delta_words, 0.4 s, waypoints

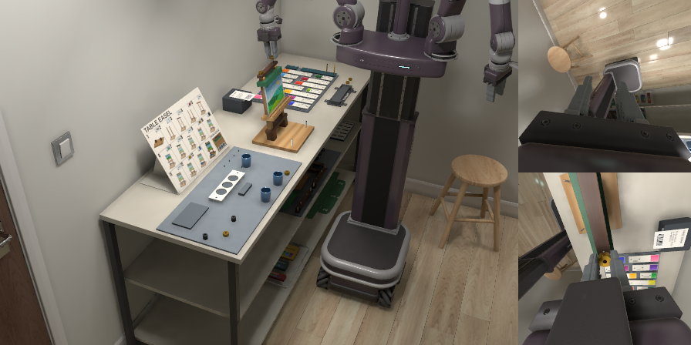R 60 951 2357, 15 99 -7, -90 17 40, 21. L 856 888 1832, 18 96 20, -77 27 -58, 40. Base. Camera 2112, 0 56 83, 100 0 0

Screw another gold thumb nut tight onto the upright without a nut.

R right 1 down 7 near 1 close 21 L right 0 tipaway 0 B500500500
